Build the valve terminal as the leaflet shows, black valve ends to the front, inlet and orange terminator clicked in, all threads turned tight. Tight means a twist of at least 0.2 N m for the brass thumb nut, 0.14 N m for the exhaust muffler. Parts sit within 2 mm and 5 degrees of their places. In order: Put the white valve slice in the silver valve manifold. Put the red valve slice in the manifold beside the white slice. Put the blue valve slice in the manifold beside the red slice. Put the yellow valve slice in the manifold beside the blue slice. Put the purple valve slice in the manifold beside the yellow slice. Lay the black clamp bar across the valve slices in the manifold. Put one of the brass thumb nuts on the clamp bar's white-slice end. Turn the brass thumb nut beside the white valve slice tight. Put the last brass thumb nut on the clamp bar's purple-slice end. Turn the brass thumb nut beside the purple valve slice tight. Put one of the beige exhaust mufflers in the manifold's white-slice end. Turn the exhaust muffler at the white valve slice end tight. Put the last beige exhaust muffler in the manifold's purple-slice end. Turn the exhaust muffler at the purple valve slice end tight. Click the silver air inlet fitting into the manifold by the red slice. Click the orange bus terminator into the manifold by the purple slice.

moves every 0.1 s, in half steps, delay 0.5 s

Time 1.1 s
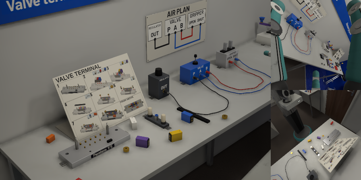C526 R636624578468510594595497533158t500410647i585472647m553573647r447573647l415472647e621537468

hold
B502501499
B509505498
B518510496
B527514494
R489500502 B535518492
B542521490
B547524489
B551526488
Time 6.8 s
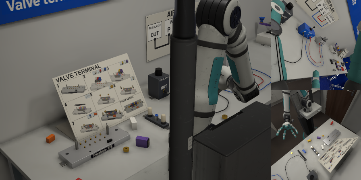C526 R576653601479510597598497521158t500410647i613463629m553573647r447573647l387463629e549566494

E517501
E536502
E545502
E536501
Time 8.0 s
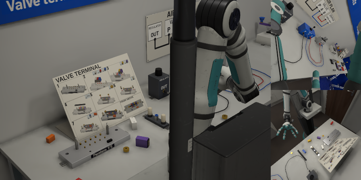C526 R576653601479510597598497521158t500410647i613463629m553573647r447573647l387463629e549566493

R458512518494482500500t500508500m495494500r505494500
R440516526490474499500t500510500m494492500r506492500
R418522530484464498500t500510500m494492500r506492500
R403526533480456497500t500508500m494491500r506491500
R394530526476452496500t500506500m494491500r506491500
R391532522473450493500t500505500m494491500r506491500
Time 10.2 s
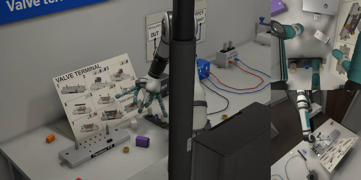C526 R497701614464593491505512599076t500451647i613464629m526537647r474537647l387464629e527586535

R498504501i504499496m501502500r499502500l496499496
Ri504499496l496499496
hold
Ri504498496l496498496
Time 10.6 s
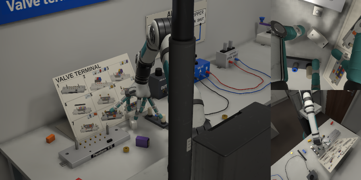C526 R492710619481598492496507600071t500455646i609465632m525534647r475534647l391465632e520592540

hold
hold
Ri502500498l498500498
Ri501500499l499500499
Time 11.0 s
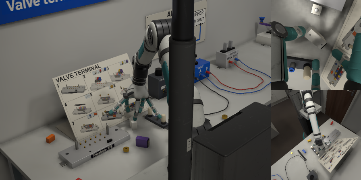C526 R491712620484598494495506600072t500457646i610465632m526536646r474536646l390465632e519593541

R501498496
Ri502499498l498499498
hold
R503498497500498500500
Ri500500499l500500499
R500498498
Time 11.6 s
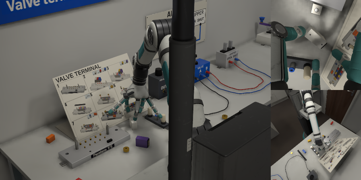C526 R491712620484598494495506600072t500457646i612464630m526536646r474536646l388464630e519593541

R500506498
R502516499i503499497l497499497
R504528501500502500500i504499496l496499496
R504536501t500501500i504499497m499499500r501499500l496499497
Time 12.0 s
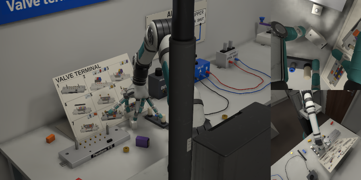C526 R491712619484598494494506600072t500456646i613463629m526536646r474536646l387463629e519593540

R504532499t500505500m497496500r503496500
R502520499t500508500m495493500r505493500
R500508498t500510500m494491500r506491500
Rt500502500m499498500r501498500
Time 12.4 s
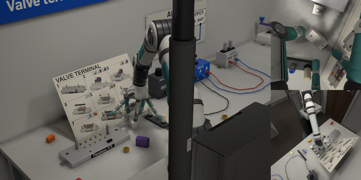C526 R491713619484598493494506600072t500456646i609464633m526536646r474536646l391464633e519594541

Rt500505498i496501503m497496498r503496498l504501503
Rt500508497i494502505m496494497r504495498l506502505
Rt500509497i494502505m495493497r504495498l506502505
Rt500509497i494502505m495492497r503496498l506502505
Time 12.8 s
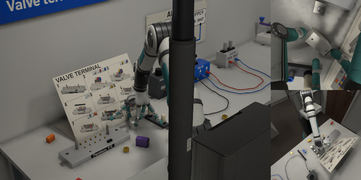C526 R492720620484598493495506600064t500461646i612464630m524532646r477532646l388464630e519597544

Ri494502505m495491497r502497499l506502505
Ri494502504m496490497l506502504
Ri494502504l506502504
R502492499i494502504l506502504
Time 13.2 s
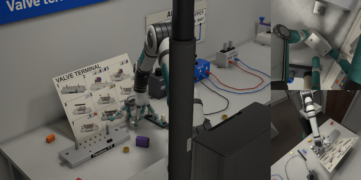C526 R491721620484598494495506600052t500466646i609465633m521530646r481526645l392465633e519597544

R500484498i493502504l507502504
R499466496502498500500i493502504m496489497l507502504
R494446492504492499500i493502504l507502504
R480428480513470497500t500508498i494502503l506502503
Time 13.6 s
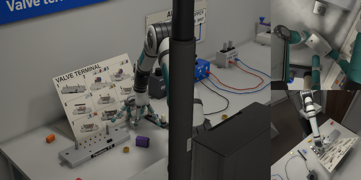C526 R491721620484598494495506600049t500467646i602467638m520530646r484522644l399467638e519597544

R465422468524446496500
R454434461531428493500
R453452459535420491500
R453466459536418489500
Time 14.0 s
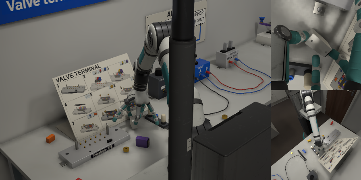C526 R491717620484598494494505600049t500467646i595469642m520530646r484522644l405469642e519595542

R453472459534418488500
R455478459530416487500
R455482459529416485500
R455486459527416482500
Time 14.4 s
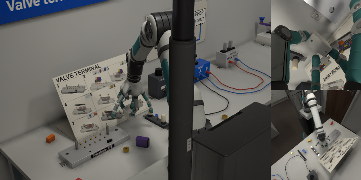C526 R485702614487599505459490591049t500467646i589471645m521530647r484522644l411471645e517584530

R453488459523414481500
R453492459518414480500
R455494459512414478500
R454496461508414475500
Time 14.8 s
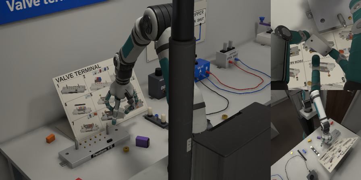C526 R474696606487597523413478544049t500467646i589471645m521530647r484522644l411471645e515575517

R452498463507414473500
R452502461504414470500
R454504461500414469500
R454506463498416468500
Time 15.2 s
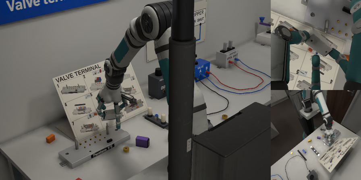C526 R463694597483594530403490478049t500467646i589471645m521530647r484522644l411471645e514572509

R454508463496416466500
R454514463495416464500
R452518463492418465500
R455528466491424469500
